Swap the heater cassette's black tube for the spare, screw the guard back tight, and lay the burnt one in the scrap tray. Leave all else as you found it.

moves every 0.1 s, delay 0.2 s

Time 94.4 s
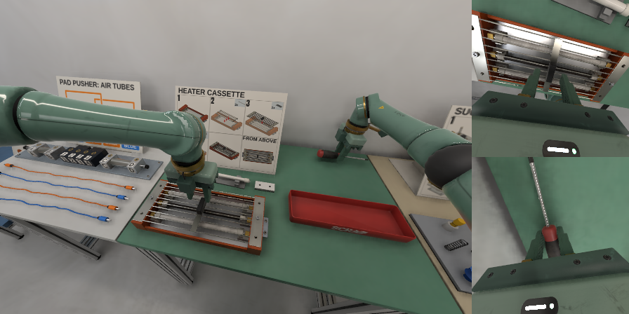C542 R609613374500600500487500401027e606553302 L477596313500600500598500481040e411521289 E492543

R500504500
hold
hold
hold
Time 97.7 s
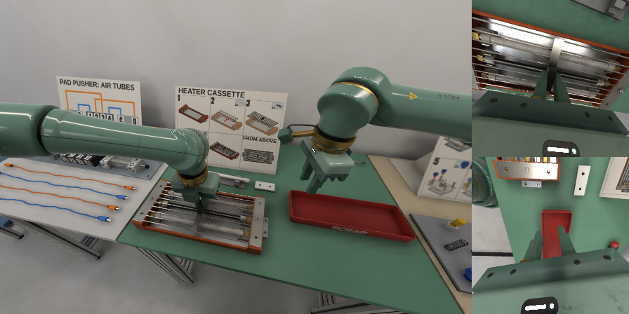C542 R547580313500600500493500600031e616533294 L478604312501600500598500481014e412526291 E492543

L501496499
L501493499
L501492500
L501492500
L501493500
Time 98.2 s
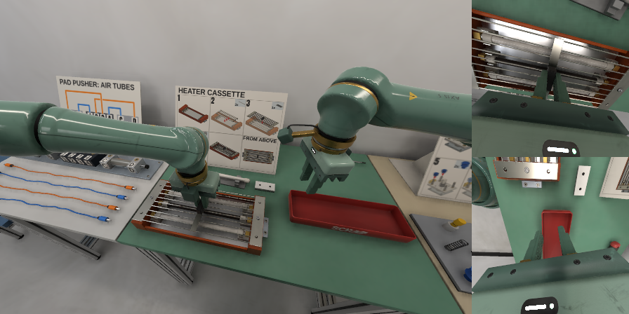C542 R547580313500600500493500600031e616533294 L478603312500600500598500481014e412525291 E492543

L500495499
L500497499
hold
hold
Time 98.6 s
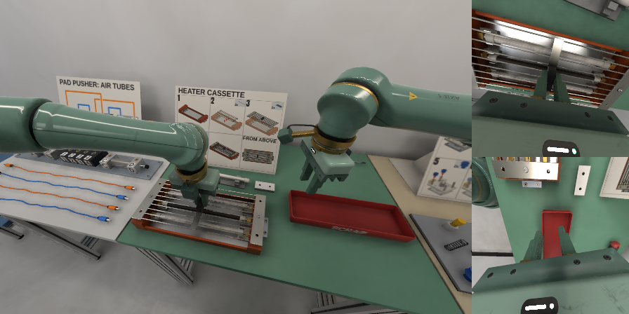C542 R547580313500600500493500600031e616533294 L478601312501600500598499480014e412524290 E492543

L499492500
L497484500
L488476501
L476473504
L462481507
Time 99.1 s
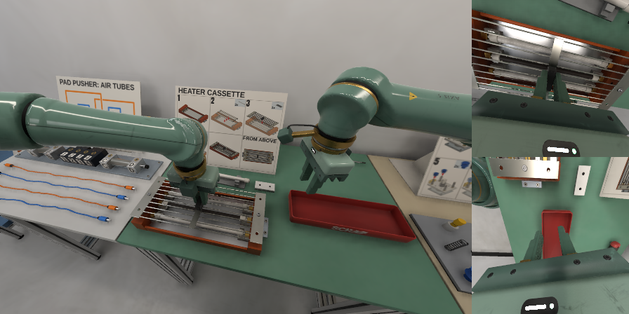C542 R547580313500600500493500600031e616533294 L477597312501600500598499480014e409521288 E492543

R498500500 L453493509
R492501500 L449498510
R483502499500502499500 L449499509
R471504499500503500500 L449498509
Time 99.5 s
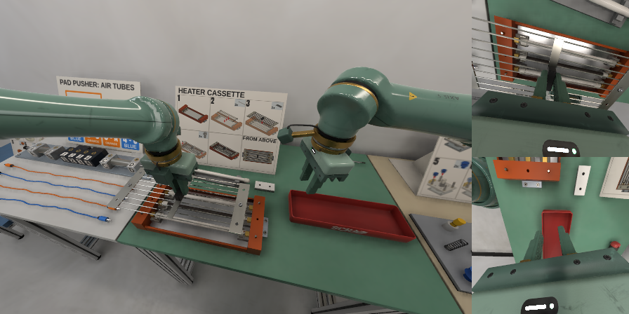C542 R546580313500600500493500600031e615533295 L460591315501600500598499480014e395520279 E492543

R461505499500504500500 L449499509
R456506499500505500500 L449499510
R455506499500505501500 L449499510
R455507499500505501500 L449498509
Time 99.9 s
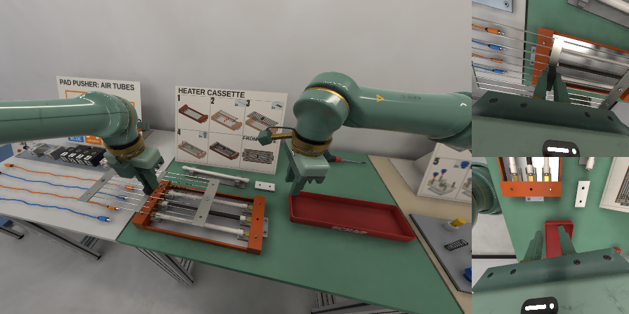C542 R533582313501600500498500600031e601534306 L438590320501600500598499480014e384524269 E492543

R455507499501505501500 L450498509
R454506499501504501500 L450498509
R454506500500504500500 L450498509
R454507500500505500500 L452498509
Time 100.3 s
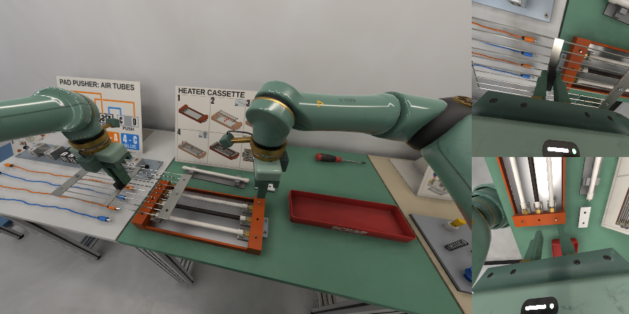C542 R510586313500600500506500600031e582536313 L413590325501600500598499480014e377528261 E492543

R455507499500505501500 L457499508
R455506499501505501500e457509503 L468499506
R457507499501505501500 L480498504
R461511499500504501500 L491498502
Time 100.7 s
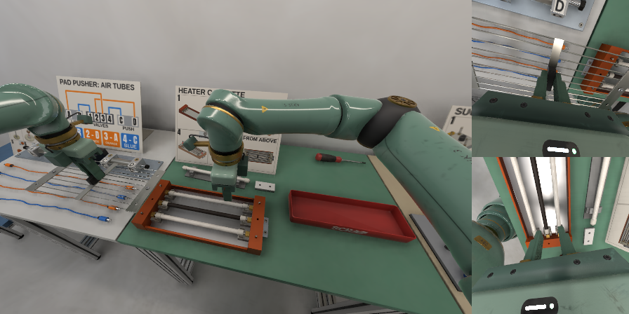C542 R491589313501600500514500599031e562538316 L395590328501600500598499480014e375530257 E492543

R469514500500503501500
R482515500501502501500
R494513500
R500507500
